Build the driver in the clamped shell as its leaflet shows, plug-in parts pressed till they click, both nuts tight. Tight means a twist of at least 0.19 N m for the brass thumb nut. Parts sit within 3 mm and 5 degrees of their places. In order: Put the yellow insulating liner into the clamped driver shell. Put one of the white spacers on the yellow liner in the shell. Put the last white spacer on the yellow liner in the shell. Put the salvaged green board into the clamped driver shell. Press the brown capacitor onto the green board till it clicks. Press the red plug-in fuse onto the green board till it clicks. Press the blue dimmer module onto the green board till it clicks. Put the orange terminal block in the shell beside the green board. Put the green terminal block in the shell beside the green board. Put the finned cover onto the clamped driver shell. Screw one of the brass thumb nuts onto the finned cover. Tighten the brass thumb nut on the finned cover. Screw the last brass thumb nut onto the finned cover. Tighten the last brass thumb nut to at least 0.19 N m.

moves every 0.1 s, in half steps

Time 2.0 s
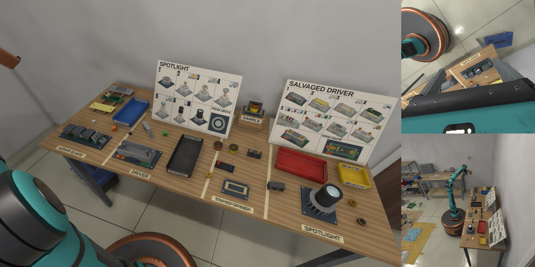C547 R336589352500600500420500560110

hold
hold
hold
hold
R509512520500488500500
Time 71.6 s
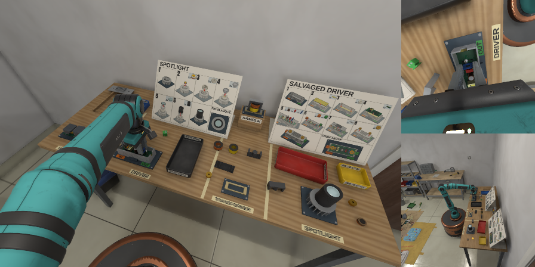C547 R441653367500600500469500405023

R497512499
R499512496
R499510496
R501510497
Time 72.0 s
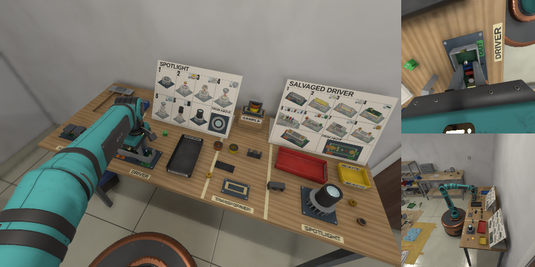C547 R440656367500600500469500405023

R500512500
R500514500
R500518500
R499520498
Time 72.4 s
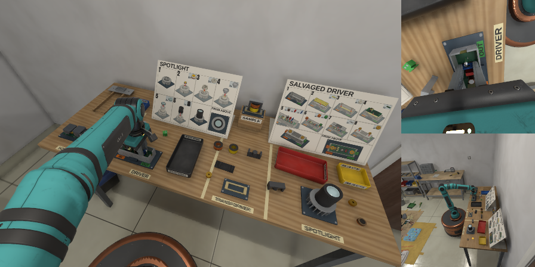C547 R441657367500600500469500405023

R499498498
hold
hold
hold
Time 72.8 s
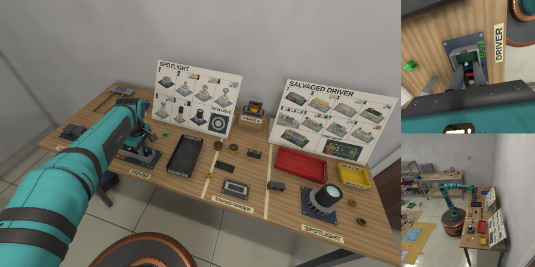C547 R441657367500600500469500405023

hold
hold
R497498499500500500510
R497498499500500500504
hold
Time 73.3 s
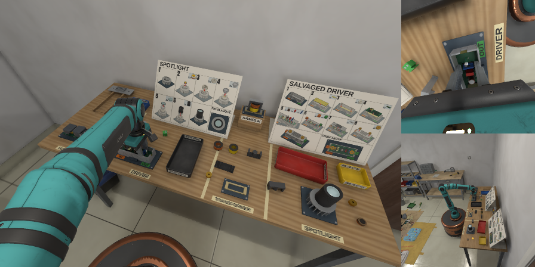C547 R441657367500600500469500405027

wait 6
R501498497
hold
hold
hold
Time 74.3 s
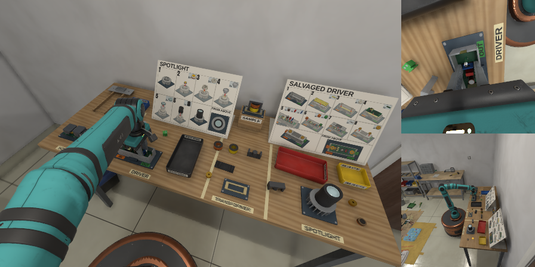C547 R441657367500600500469500405027

R499462498
R497430499
R488410508500498500500
R475420519500494500504
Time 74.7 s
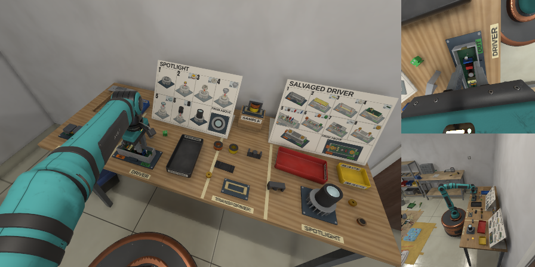C547 R440648367500600500469500405027

R449440542500488500500
R424456563500482500500
R399474582500476500500
R382486596500470500500
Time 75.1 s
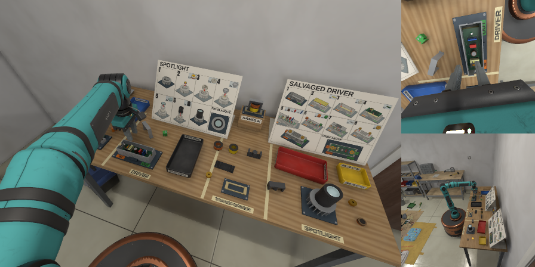C547 R429639377500600500479500402031

R374500603500466500500
R374510603501462502500
R381526598501462502500
R390538589501462502500
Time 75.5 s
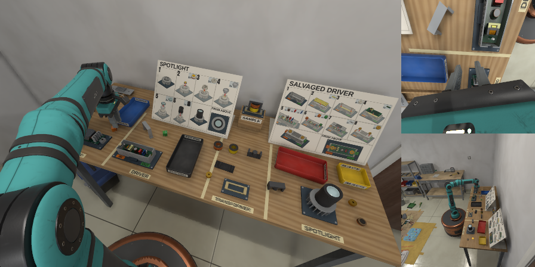C547 R407640395501600500500500400031

R411554574501464502500
R430564557501468502500
R454562538501474502500
R470550525501482502500
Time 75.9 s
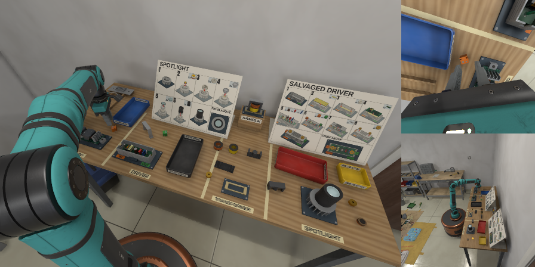C547 R393651407500600500520499402031

R485528511
R495510504
hold
R499498498
hold
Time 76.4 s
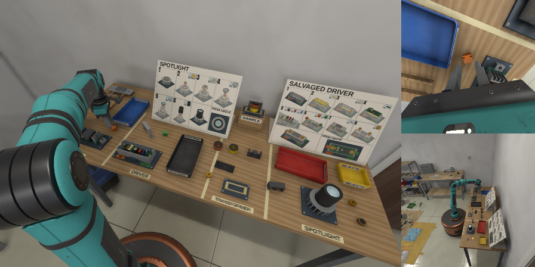C547 R391655409500600500524500403031

R499500498
R501510497
R501522497
R501534496
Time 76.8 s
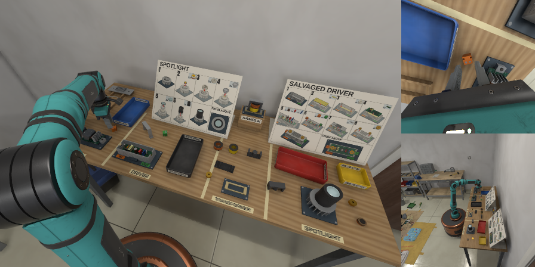C547 R391657409500600500524500403031

R501538497
R501534497
R501524497
R499512498
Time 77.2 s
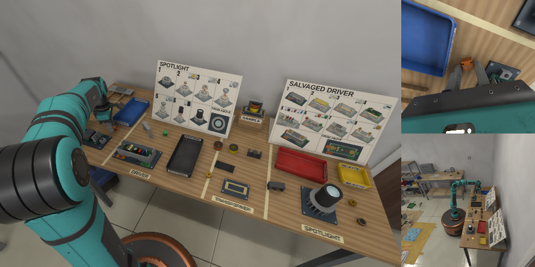C547 R391663409500600500524500403031

hold
hold
hold
R501496496500500500469
hold
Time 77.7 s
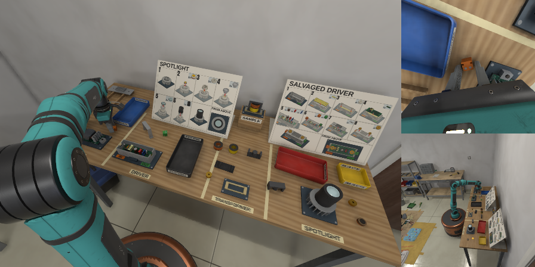C547 R391664409500600500524500403022

hold
hold
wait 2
R503470495502502499500
R508440487502506499500
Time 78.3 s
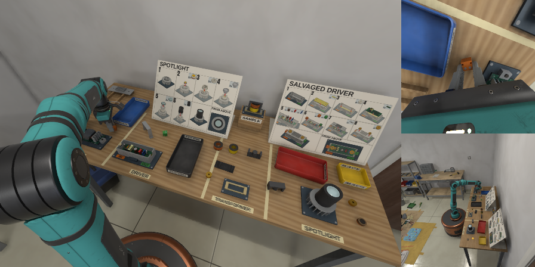C547 R391662408500600500523500403021

R520408466502516499500
R534400443500528500500
R548412421500540500500
R555432406500546500500
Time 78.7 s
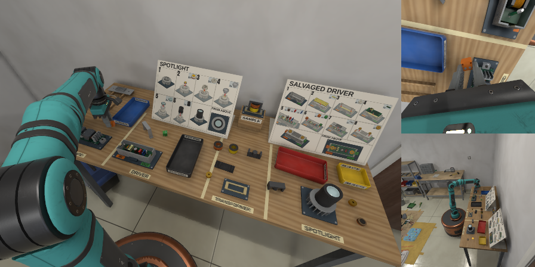C547 R397646398500600500506500400021

R559460398500550500500
R559482398500548500500
R553506411497544499500
R542526429497536499500
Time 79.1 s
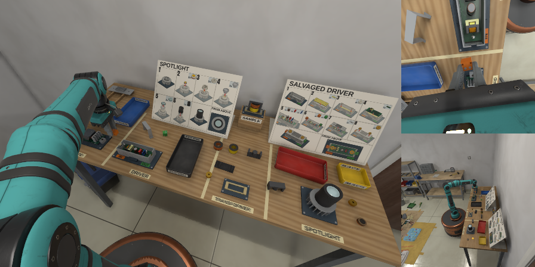C547 R407644382500600500477500403021

R527538453499524498500
R514542472500514500500
R506528487
hold
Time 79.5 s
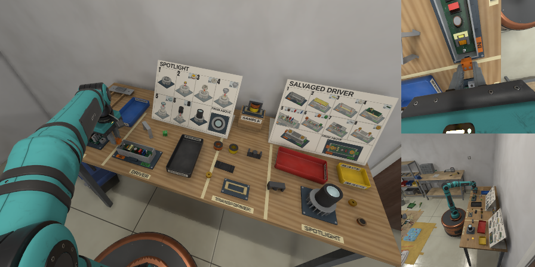C547 R410651377500600500469500405021

R501500497
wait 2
R501498497
R501500497
R501504496
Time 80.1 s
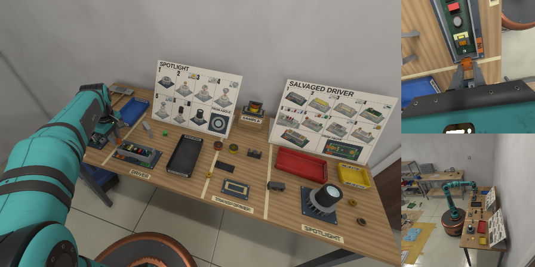C547 R410651377500600500469500405021

R499508496
R499510496
R499512498
R501512497
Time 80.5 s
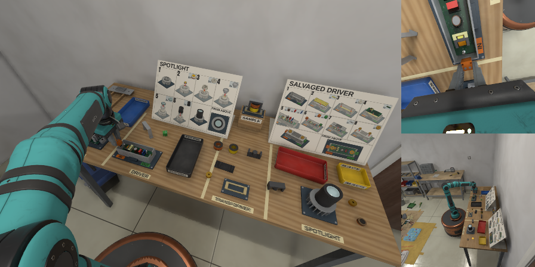C547 R410653377500600500469500405021

R501512497
R501512497
R501512497
R499510498
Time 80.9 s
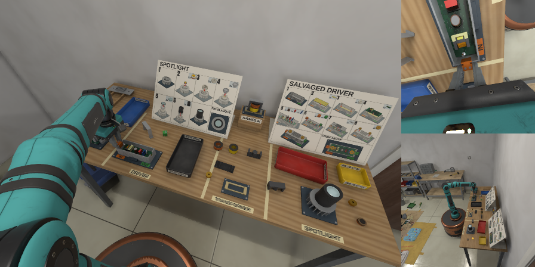C547 R410656377500600500469500405021

R499506498
R499504498
hold
hold
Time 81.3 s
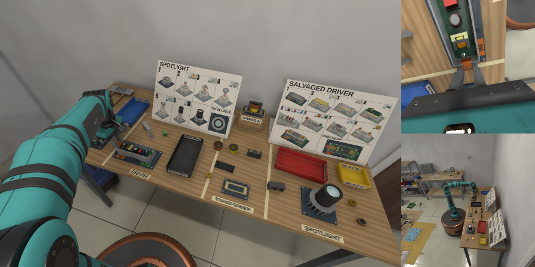C547 R410657377500600500469500405021

R501498497500500500510
R501498497500500500508
hold
hold
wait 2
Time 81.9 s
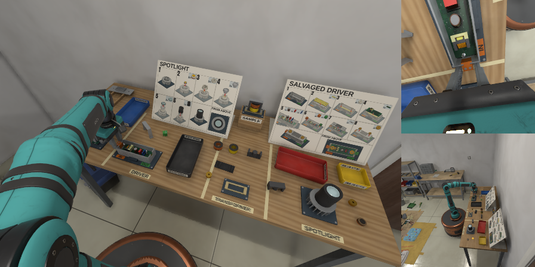C547 R410657377500600500469500405029

R499468498
R502438499
R515418506502496499500
R536426513500492500503
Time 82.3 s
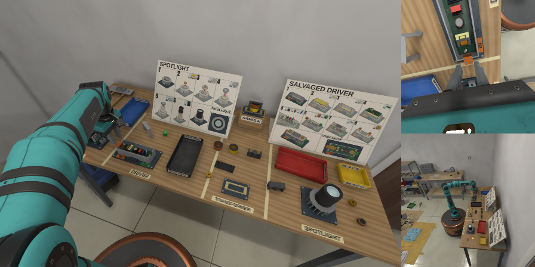C547 R411647378500600500470500405029

R570444532500486500500
R600464547500482500500
R630480562500474500500
R645492570500470500500
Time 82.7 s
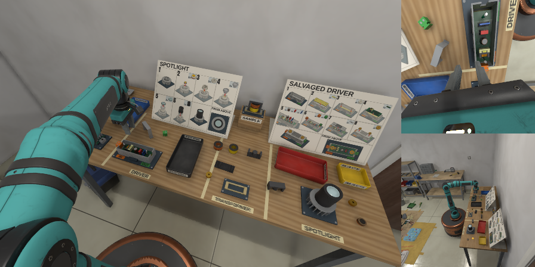C547 R429641387499600500482500402032

R650508572499464498500
R643522570501464497500
R621544559501464497500
R595558546501468497500
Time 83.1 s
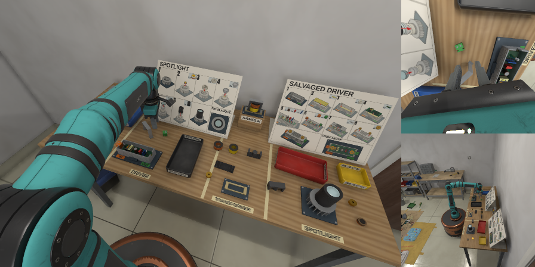C547 R452646399499600500504500400032

R565562531501474497500
R542552520501480497500
R522532510
hold
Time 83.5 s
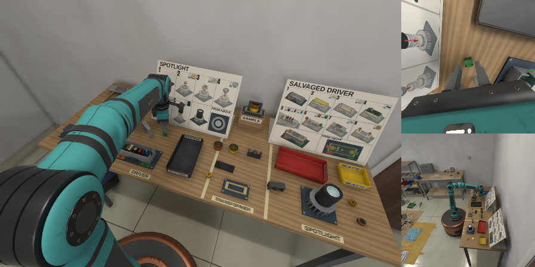C547 R460654403500600500515500401032

hold
hold
R501510497
R499522498
R499536498
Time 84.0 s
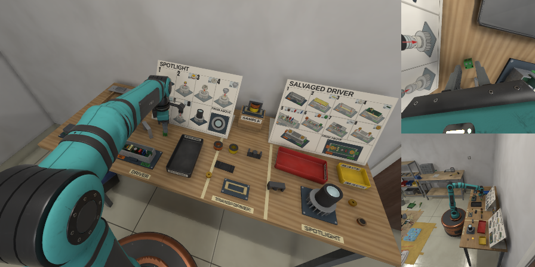C547 R460656403500600500515500401032

R499540498
R501534497
R501524497
R501512496
